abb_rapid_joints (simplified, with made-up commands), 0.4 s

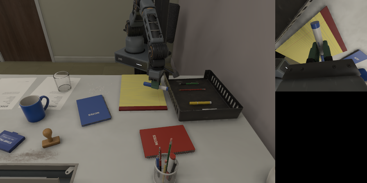R joints -47 43 81 0 55 -55, 428 392 117, 0 0 -100, 98 21 0, 15. Torso joints 535. Camera 1137 759 629, -68 -46 -57, -56 83 0
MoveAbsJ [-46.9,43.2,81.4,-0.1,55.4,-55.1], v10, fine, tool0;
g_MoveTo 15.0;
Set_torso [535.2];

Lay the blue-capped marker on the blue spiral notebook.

MoveAbsJ [-36.0,44.6,78.9,-0.5,56.6,-53.7], v300, fine, tool0;
g_MoveTo 1.5;
